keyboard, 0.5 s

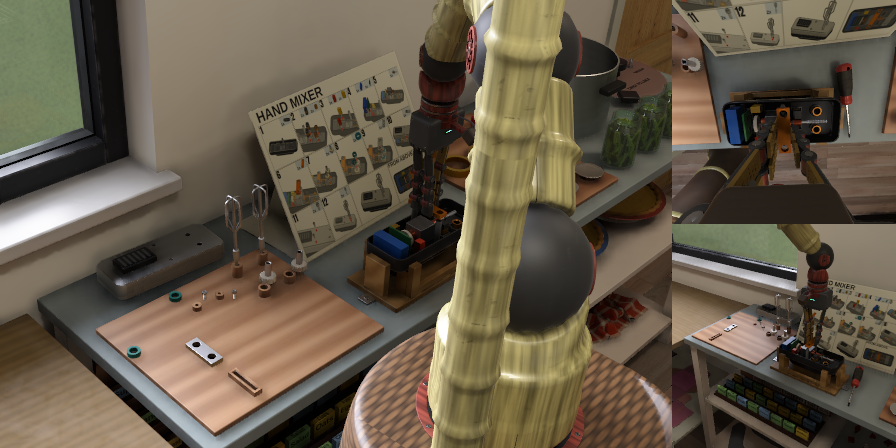R 207 886 1443, 0 100 0, 71 0 70, 19. Base. Camera 1038, 2 55 84, 100 -5 0

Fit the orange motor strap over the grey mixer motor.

> f4 s2 x9
